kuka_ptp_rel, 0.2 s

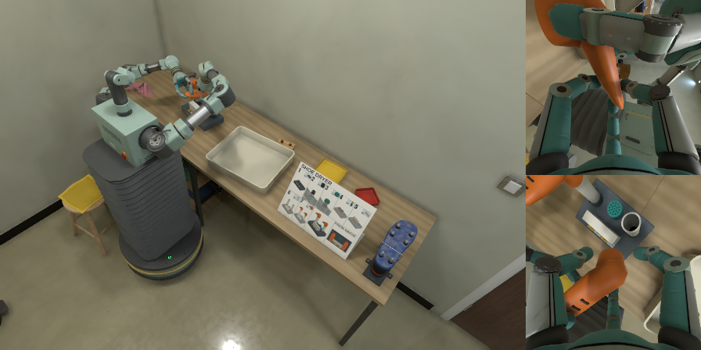R joints 115 16 -106 90 -87 67 -37, 541 50 272, 18 38 -91, 1 -92 -39, 66, tips 0 -41 147, 36 21 146, -36 21 147. L joints 75 47 -63 98 -64 80 -55, 452 74 298, -25 -90 -37, 38 -44 81, 31, tips 0 19 147, 25 -13 146, -21 -12 147. Torso joints 349. Base. Camera -509 -1235 1429, 52 40 -75, 65 -76 5

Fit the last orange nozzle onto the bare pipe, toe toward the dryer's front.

R: PTP_REL {A1 -0.43, A2 -0.65, A3 -0.53, A4 0.94, A5 -0.69, A6 -1.45, A7 2.10}
L: PTP_REL {A1 0.01, A2 -0.02, A3 -0.01, A4 0.02, A5 -0.01, A6 -0.03, A7 0.05}
L: GRIP(16.3)
